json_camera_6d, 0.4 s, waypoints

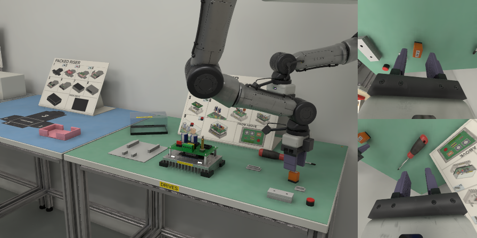R 360 -28 1253, -1 96 27, -45 -25 86, 35. L 366 142 1100, -1 96 28, 72 -19 66, 45. Base. Camera 1349, 1 -96 -28
{"right": {"position": [0.360, -0.028, 1.253], "rotation": [-0.892, 0.115, -0.437, -0.451, -0.250, 0.857], "gripper": 0.035}, "left": {"position": [0.366, 0.142, 1.100], "rotation": [-0.690, -0.206, 0.694, 0.724, -0.186, 0.665], "gripper": 0.045}, "base": [0.000, 0.000, 0.000]}

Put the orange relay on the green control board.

{"right": {"position": [0.360, -0.029, 1.253], "rotation": [-0.892, 0.114, -0.437, -0.451, -0.250, 0.857], "gripper": 0.035}, "left": {"position": [0.368, 0.171, 1.103], "rotation": [-0.690, -0.206, 0.694, 0.724, -0.186, 0.664], "gripper": 0.045}, "base": [0.000, 0.000, 0.000]}
